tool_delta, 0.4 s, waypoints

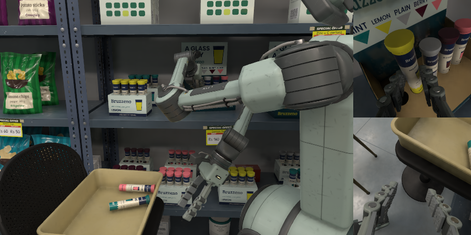R 27 462 688, -56 82 -12, -20 0 98, 55. L 97 179 1220, 28 53 80, 95 -2 -32, 27. Camera 1028, 0 26 96, 100 0 0

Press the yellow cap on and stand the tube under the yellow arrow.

L478500514500500500490
